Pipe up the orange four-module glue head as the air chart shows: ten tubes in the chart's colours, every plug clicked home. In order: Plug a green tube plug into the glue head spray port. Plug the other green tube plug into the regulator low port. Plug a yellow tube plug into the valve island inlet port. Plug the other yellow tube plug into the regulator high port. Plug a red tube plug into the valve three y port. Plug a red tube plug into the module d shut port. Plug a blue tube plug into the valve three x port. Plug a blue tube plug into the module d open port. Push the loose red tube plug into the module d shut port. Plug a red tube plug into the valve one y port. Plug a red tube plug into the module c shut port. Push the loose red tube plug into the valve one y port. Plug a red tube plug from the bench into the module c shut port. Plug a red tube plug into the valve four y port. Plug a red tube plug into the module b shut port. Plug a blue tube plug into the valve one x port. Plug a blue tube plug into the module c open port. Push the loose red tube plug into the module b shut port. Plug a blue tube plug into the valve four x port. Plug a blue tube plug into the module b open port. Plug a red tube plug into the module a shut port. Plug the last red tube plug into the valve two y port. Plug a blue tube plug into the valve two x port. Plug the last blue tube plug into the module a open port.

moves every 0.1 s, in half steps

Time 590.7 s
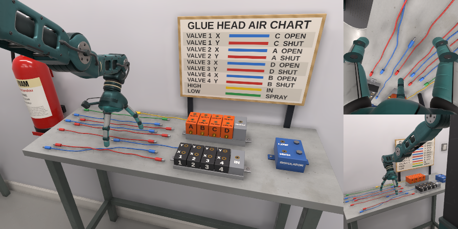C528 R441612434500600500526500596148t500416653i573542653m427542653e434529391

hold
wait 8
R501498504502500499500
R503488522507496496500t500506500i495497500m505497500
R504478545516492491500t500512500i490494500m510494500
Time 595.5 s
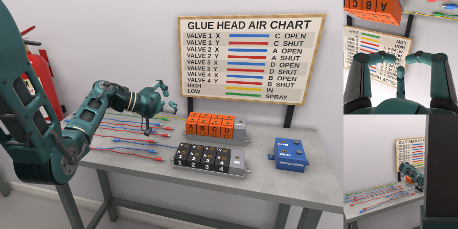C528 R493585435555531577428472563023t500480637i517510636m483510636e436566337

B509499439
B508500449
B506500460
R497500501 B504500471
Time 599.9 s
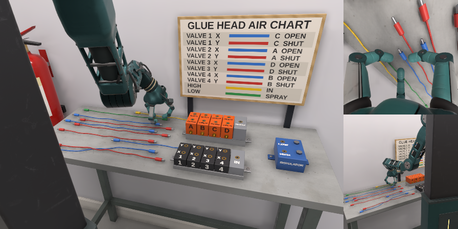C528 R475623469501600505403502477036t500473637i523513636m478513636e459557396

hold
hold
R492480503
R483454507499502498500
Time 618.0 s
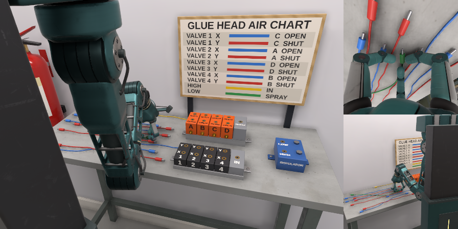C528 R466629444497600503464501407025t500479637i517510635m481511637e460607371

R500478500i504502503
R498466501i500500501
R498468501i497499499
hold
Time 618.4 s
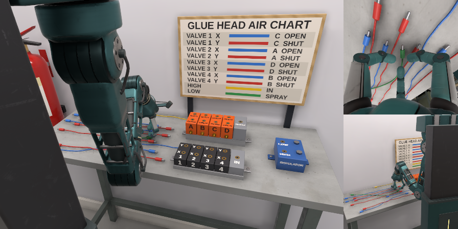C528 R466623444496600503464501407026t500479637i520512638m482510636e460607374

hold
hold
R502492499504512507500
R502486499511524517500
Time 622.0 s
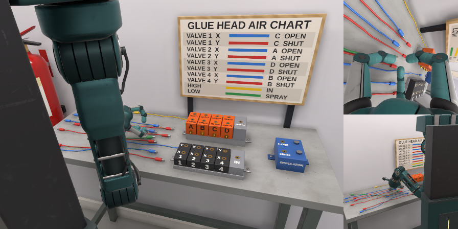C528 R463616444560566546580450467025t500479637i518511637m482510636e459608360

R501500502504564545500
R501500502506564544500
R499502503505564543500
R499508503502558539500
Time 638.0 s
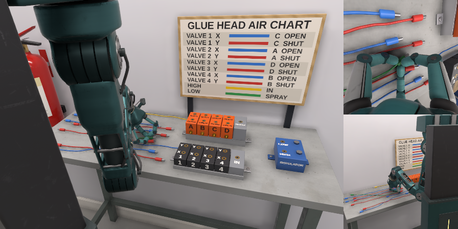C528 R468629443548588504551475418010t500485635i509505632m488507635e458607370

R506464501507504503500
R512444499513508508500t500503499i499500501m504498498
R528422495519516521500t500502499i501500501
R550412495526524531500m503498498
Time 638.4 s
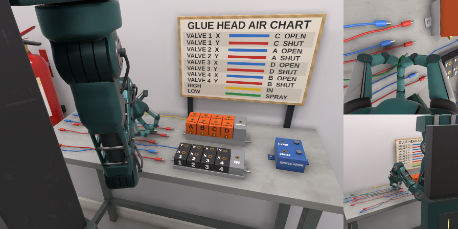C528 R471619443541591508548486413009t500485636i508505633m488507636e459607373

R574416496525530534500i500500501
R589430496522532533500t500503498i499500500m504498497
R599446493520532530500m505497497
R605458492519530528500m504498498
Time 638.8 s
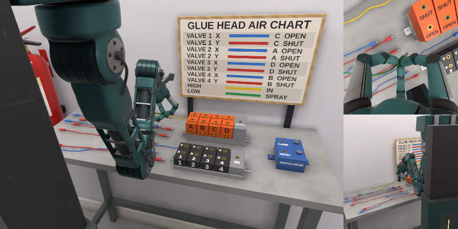C528 R488604442522596518528512405009t500485636i508505633m488507636e468605380

R608468492516528528500t500502499i500500501m503498498
R612476494515528526500
R614484493513528527500
R614490493513526527500
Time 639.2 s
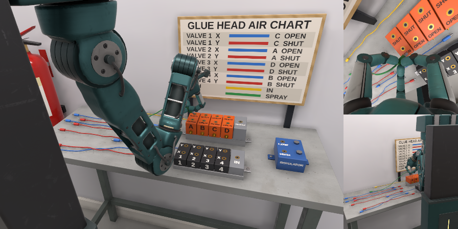C528 R510598441506596526505526403009t500485636i508505634m488507636e482602381

R615494492512526528500
R614498490513526530500
R613504491515526533500
R613510491516526538500i499500499m504498497
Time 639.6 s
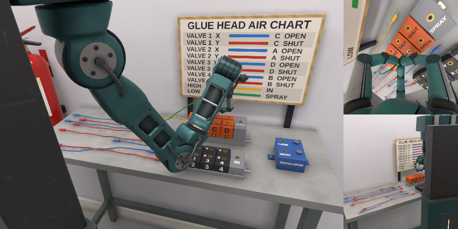C528 R534598440490593535480533408009t500485636i508505634m488507636e496597379

R608518492517528546500t500503498
R598524492519528553500i498499499m505497496
R569524495517524544500
R537520497511518531500t500505498m506497496
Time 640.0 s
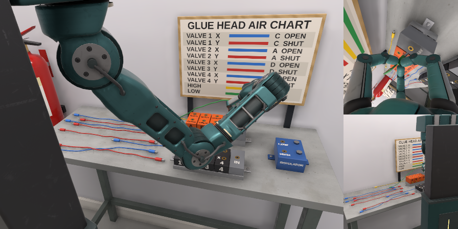C528 R553601438467580550453532418008t500485636i508504633m488507636e508591375

R512512499506510515500
Rt500503499i501500502m504498498
Ri501500501m504498497
hold
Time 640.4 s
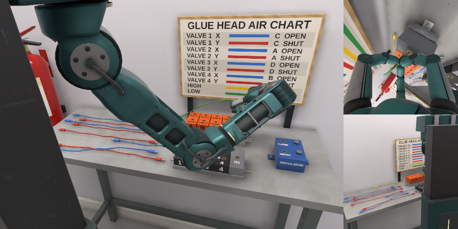C528 R554603438464576554447530421008t500486636i507504633m488507636e509591374

hold
hold
hold
R498504501497502502500
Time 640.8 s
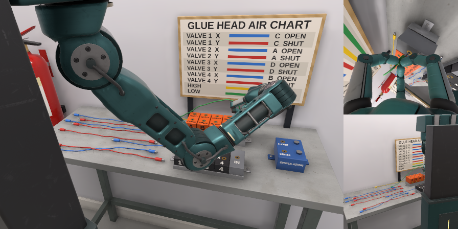C528 R554603438464577554447531421008t500486636i508504633m488507636e508591374

R498508501496506505500
R494508502
R492508503
R492506503
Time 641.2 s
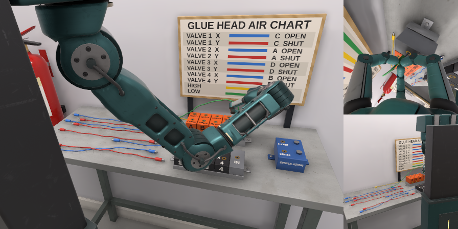C528 R553604439464577553444528422008t500486636i508504633m488507636e507592374

R494504502
R495504503
R495504503
R497504502t500503498i501501502m505497496
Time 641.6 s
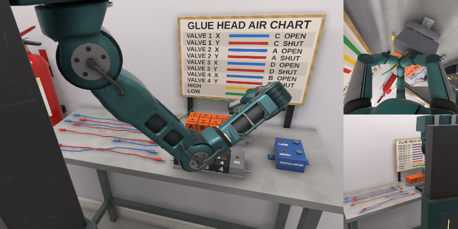C528 R552605439464577553444528422008t500486636i507504632m488507636e506593374

R500504500
R503502498
R506502494i501501503
R509502492496500498500t500504497m506496495
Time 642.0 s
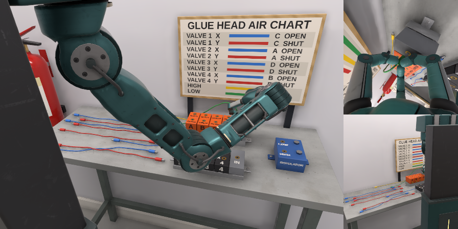C528 R552605439464577553444528422008t500486636i507504632m488507636e507592374

R510502491492500496500i500500502m507496495
R510504491491500494500t500505497
R509504492491500494500
R506504491488500493500i499500500
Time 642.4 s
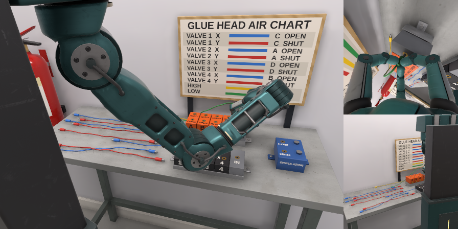C528 R554605437467580549445526420008t500486636i507504634m488507636e508592374

R506504491488500493500t500504497i498499498
R504504495492500496500
hold
hold
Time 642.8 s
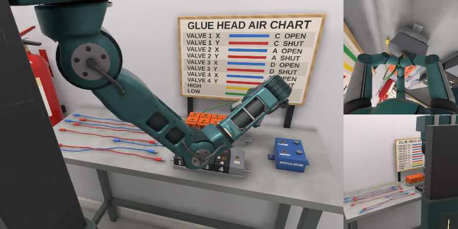C528 R555606436469584545446523419007t500486636i506504632m488507636e508591375

hold
Ri500500501
hold
R501504502493500497500t500508495i496498497m511494491
R501506504484502494500t500512492i490495492m516491486
R499508506477502491500t500512491i490494491
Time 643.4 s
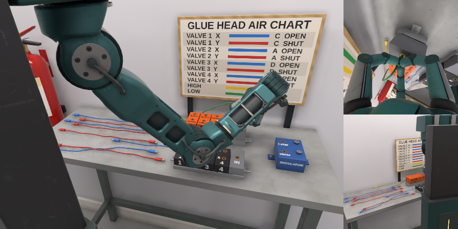C528 R555606436472588539446519418006t500486636i506503632m488507636e508591376

R499508503478500489500t500512492i491495493m516491487
R501506502479500487500t500506496i496498497m508495494
R502504499480500485500t500499500i500500501m501500500
R502502499483498485500i501501501m499500500
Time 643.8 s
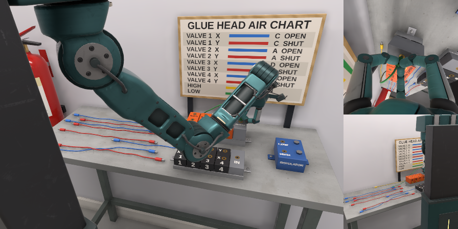C528 R555606436481595526448513416007t500486636i505503632m487507636e508590381

R500502500488494489500t500498500i502501501m498501500
R499498503493492490500t500497500i503502501m498501500
R498496504494492492500t500496500i504502501m497502500
R498494504494490492500t500497500i503502500m497502500
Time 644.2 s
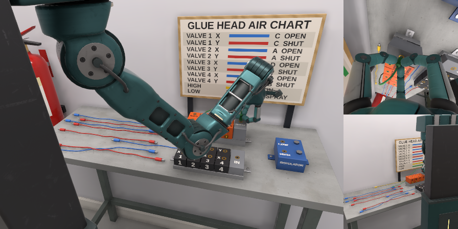C528 R555606437486597520453511412014t500482636i509505633m485509636e507589383

R498494504494490492500t500499500i505503501m498501500
R498494504495490489500i505503502
R498496504495490489500i505503503
R497498502496492493500
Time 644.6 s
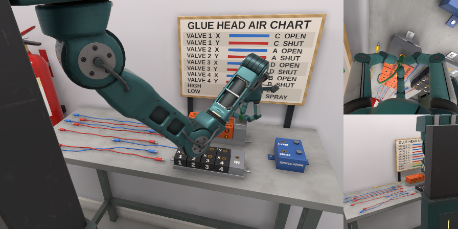C528 R555605437492598516460511409019t500481636i514508635m484510636e506589384

R498498501i503502502
hold
Ri500500501
Rt500505500i496498500m504498500
hold
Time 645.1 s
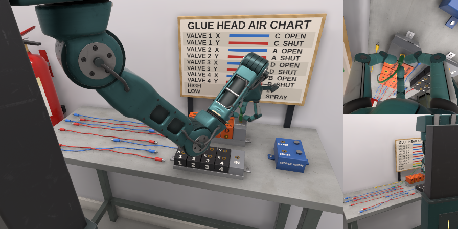C528 R555605437492599515461511408019t500482636i515509637m484509636e507589385

Ri496497500m504498500
Rt500504500i496498500m504498500
Rt500499500i496498500m504498500
Ri496497500m499500500
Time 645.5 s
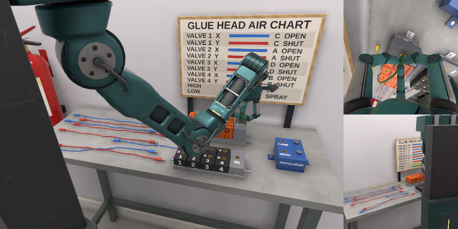C528 R555605437492599515461511408010t500487636i511506637m488507637e507589385

Rt500500499i499500499m501499499
Rt500507496i494496494m507496494
Rt500511494i490494491m513493491
Ri489494491m512493491
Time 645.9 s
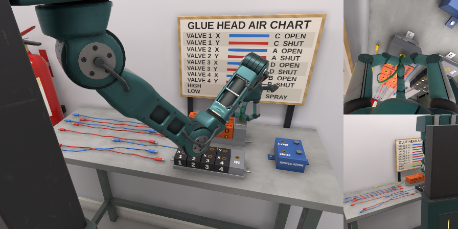C528 R555605437492599515461511408008t500487635i509505636m489507636e507589385

R498502501t500508495
R498506501
R498510501
R498514501t500509494i488493490m513492490
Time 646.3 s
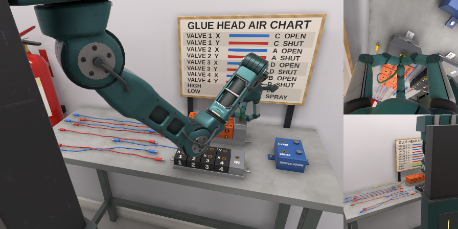C528 R555605437492599515461511409008t500487635i509505636m488507636e506589385

R498518501t500510494i486492489m514491489
R498520501t500511493i485491488m516490488
R498524501m516490487
R499526503m516490487
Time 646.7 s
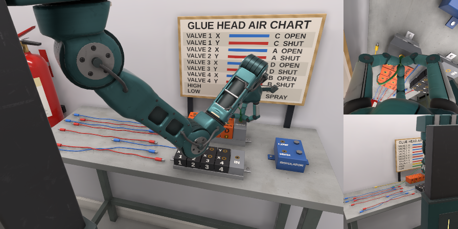C528 R555606437493598516461512409007t500488635i509505635m488507636e506589384

R499528503i486491489m516490487
R499526503
hold
R498526504
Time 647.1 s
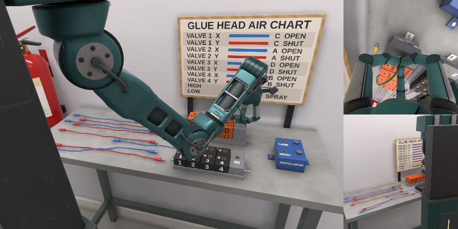C528 R555607437493598516461512409008t500488635i509505634m488507635e505590384

hold
hold
R498514501t500513491i483490486m519489485
R498504501t500511492i485491488m516491487
R498502501498500501500t500504497i494497496m506496496
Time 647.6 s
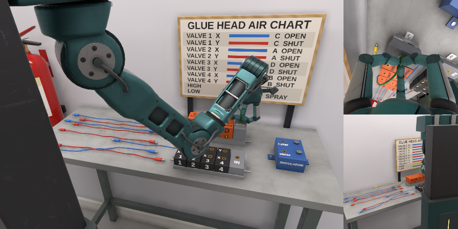C528 R555607437492599515461511409007t500488635i509505635m488507635e506590384

R498502501t500499500i500500499m500500499
R498502501t500498500i501501500m499501500
Rt500498500i502501500m498501500
Rt500498500i503501500m498501500
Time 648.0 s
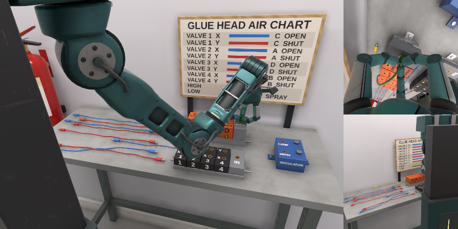C528 R555607437492599515461511409011t500485635i510506635m487508635e506590384

Rt500494501i507504500m495503500
Rt500494501i507504501m495503501
hold
Rt500498501i503502502
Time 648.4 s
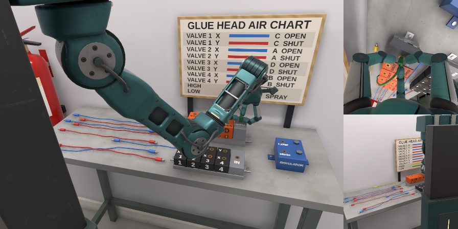C528 R555607437492599515461511409024t500479636i517510635m482510636e506590384

R500498500t500498500i503502501m498501500
R500490500t500493501i507504501m494504501
R500482500t500490501i509505500m491505500
R500486500
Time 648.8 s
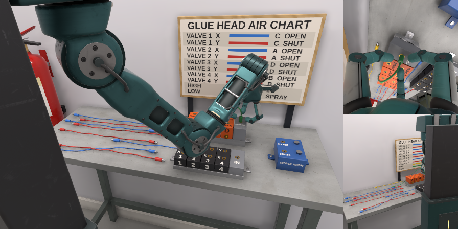C528 R555605437492599515461511409039t500472637i524514636m476514637e506589384

Rt500495500i505503500
hold
hold
hold
R500492500e500492500
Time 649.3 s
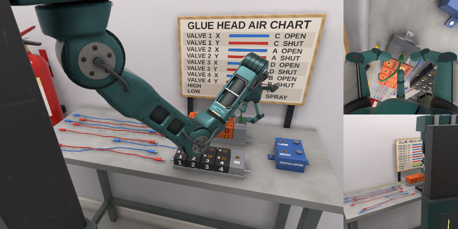C528 R555605437492599515461511409046t500468637i527516636m473516636e506589385

R500478500e500478500
R500464500e500464500
R500452500e501456502
R500446500e504452502
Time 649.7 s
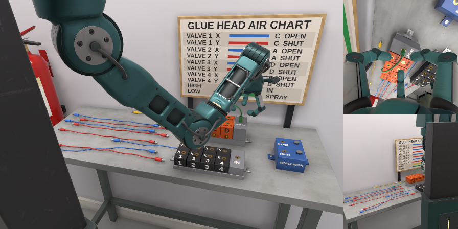C528 R555596437492599515461511409046t500468637i527516636m473516636e507582385

R500448500e504452502
R500454500e500456500
R500456500e500456500
R500458500e500456500
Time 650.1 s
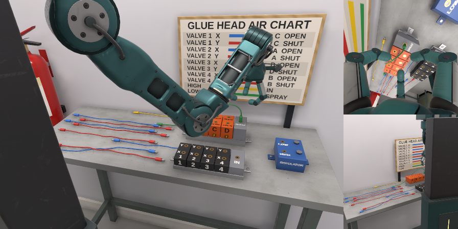C528 R555586437492599515461511409046t500468637i527516636m473516636e507573385

R500458500e500456500
R500458500e500458500
R500458500e500458500
R500462500e497460499
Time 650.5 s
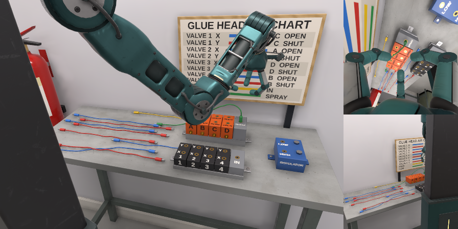C528 R555578437492599515461511409046t500468637i527516636m473516636e507564385

R500470500e495462496
R499484498e495476496
hold
hold
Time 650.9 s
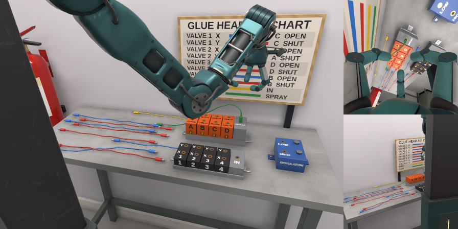C528 R555575437492599515461511409046t500468637i527516636m473516636e506559384

hold
hold
R486496507503486493500
R466494514505472487500
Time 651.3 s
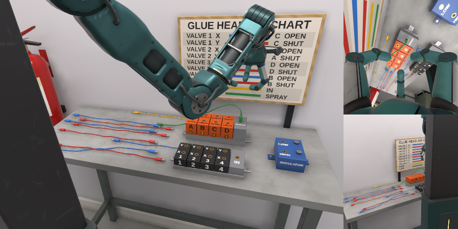C528 R553575438494599516467513406046t500468637i527516636m473516636e506559385

R444496521509454477500
R427500528511442473500
R410502534513434472500
R402506537514432474500t500502500i498499500m502499500
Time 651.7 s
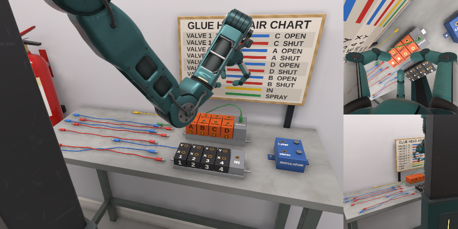C528 R537574444505597524511523403046t500468637i527516636m473516636e497565384

R399512540514434478500t500507500i493496500m507496500
R397518541512436482500t500511500i491495500m510494500
R400524541511438488500t500505500i496498500m504498500
R403530542510438491500t500503500i496498500m504498500
